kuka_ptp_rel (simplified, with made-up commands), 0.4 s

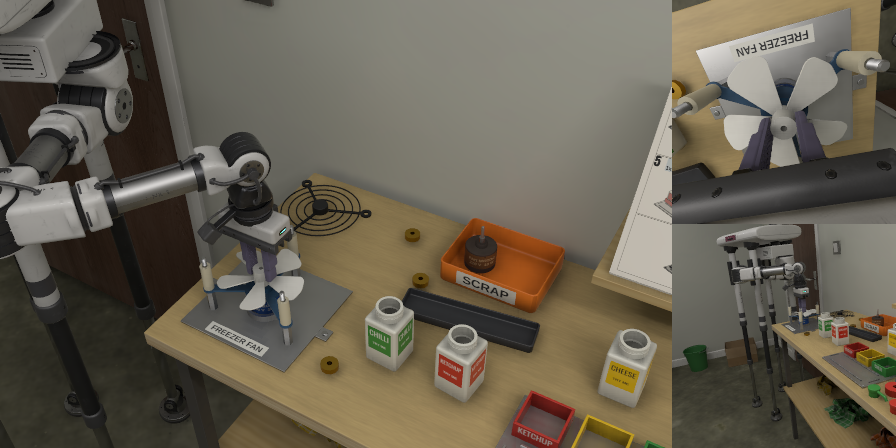R joints 95 94 -86 127 96 -91 -34, 566 -198 94, 1 -1 -100, -92 40 -1, 27. Torso joints 647. Base. Camera 883 -1124 998, -15 75 -64, 99 16 -5

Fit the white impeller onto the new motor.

PTP_REL {A1 0.02, A2 0.09, A3 0.42, A4 0.02, A5 0.31, A6 -0.27, A7 0.02}
GRIP(1.0)
